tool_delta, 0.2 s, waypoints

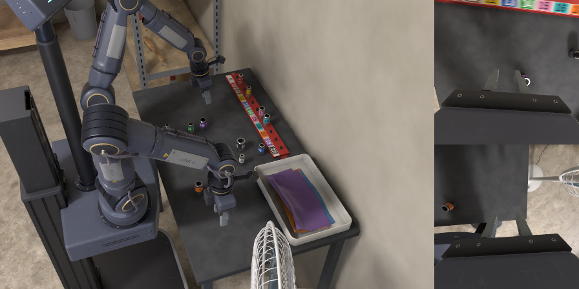R 8 1057 784, 0 100 0, 32 0 -95, 40. L -43 1125 1392, 15 99 5, 33 0 -95, 35. Base. Camera 1225, 0 70 71, 100 0 0

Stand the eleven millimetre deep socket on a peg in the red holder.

R500500499501500501500 L431518489500497500500 B500500500
